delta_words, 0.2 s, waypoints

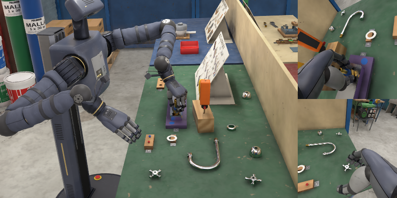R -109 664 1124, 32 86 39, 77 0 -64, 70, tips 15 4 125, 21 89 125, 4 89 125, -13 89 121, -27 90 109. L 82 774 1484, 0 100 0, -63 0 78, 15, tips 18 -33 123, 23 -62 124, 6 -64 124, -10 -40 61, -21 -40 55. Base. Camera 838, -2 43 90, 100 6 0

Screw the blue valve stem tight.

R right 1 open 1t500500500i500500500m500500500l500501500 L right 1 cw 19 close 15t502466484i497515495m499517493r500500497l500499499 B500500500
